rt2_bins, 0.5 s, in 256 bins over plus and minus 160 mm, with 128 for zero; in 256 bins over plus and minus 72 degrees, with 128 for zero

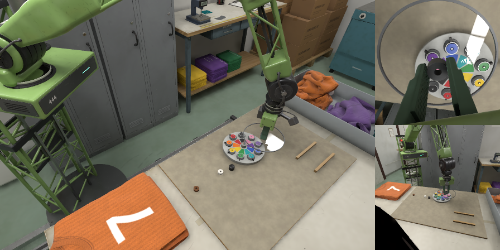R 923 116 98, 1 0 -100, -23 -97 0, 26. Base. Camera 779 -555 741, -18 71 -68, 97 24 -1

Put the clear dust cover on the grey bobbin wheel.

0 82 124 120 128 128 128 211 128 128 128
